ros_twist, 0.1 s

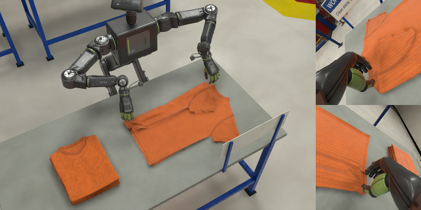R 447 -251 82, -2 2 -100, 95 -33 -3, 27, tips 15 26 124, 21 68 125, 4 68 125, -13 68 122, -27 70 109. L 441 319 82, -3 0 -100, -100 -6 3, 27, tips 14 -26 125, 21 -68 125, 4 -68 126, -13 -69 121, -28 -71 110. Base. Camera 1654 -742 1721, -56 31 -77, 50 86 -1

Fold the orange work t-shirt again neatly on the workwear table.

right_twist: {linear: {x: 0.084, y: -0.001, z: 0.066}, angular: {x: 0.00, y: -0.12, z: -0.12}}
right_gripper: {position: 0.031}
right_thumb: {thumb_x: 0.000, thumb_y: 0.000, thumb_z: 0.000}
right_index: {index_x: 0.000, index_y: 0.000, index_z: 0.000}
right_middle: {middle_x: 0.000, middle_y: 0.000, middle_z: 0.000}
right_ring: {ring_x: 0.000, ring_y: 0.000, ring_z: 0.000}
right_little: {little_x: 0.000, little_y: 0.000, little_z: 0.000}
left_twist: {linear: {x: 0.103, y: -0.046, z: 0.063}, angular: {x: 0.02, y: -0.11, z: 0.12}}
left_gripper: {position: 0.031}
left_thumb: {thumb_x: 0.000, thumb_y: 0.000, thumb_z: 0.000}
left_index: {index_x: 0.000, index_y: 0.000, index_z: 0.000}
left_middle: {middle_x: 0.000, middle_y: 0.000, middle_z: 0.000}
left_ring: {ring_x: 0.000, ring_y: 0.000, ring_z: 0.000}
left_little: {little_x: 0.000, little_y: 0.000, little_z: 0.000}
cmd_vel: {linear: {x: 0.000, y: 0.000}, angular: {z: 0.00}}
